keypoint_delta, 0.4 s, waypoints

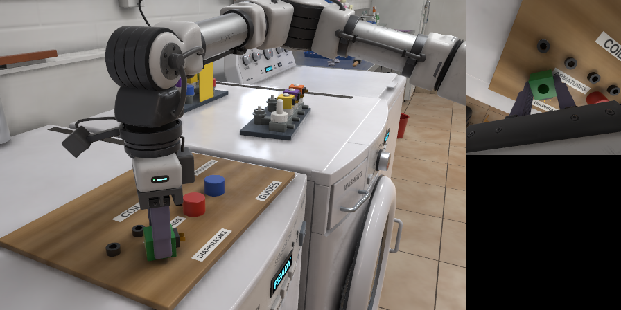R -91 287 450, 1 100 1, -29 0 96, 35. Base. Camera 317, 0 36 93, 100 0 0

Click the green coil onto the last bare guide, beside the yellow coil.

R501483501494500511504500488 B500500500
